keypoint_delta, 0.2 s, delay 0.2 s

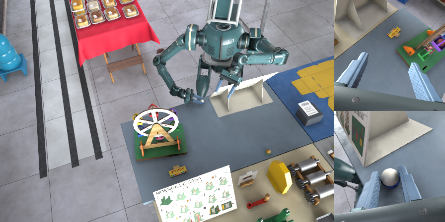R 105 1605 1308, 89 42 -15, -16 0 -99, 32. L 204 1207 1027, -47 68 -57, -77 0 64, 68. Base. Camera 1631, -7 79 61, 100 9 0

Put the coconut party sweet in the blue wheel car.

R496480499499500492499500501 L500500500 B500500500
